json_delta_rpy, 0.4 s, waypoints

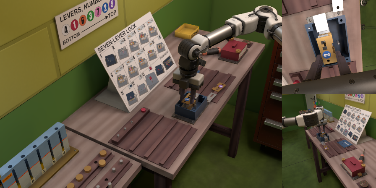R 667 128 60, -1 0 -100, -99 -11 1, 33. Base. Camera 107 1068 882, 52 -61 -59, -78 -63 -4

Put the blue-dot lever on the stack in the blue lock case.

{"arm": {"position": {"x": 0.0, "y": -0.5, "z": -16.2}, "rotation": {"roll": -0.1, "pitch": 0.0, "yaw": -0.2}, "grip": 0.00}}
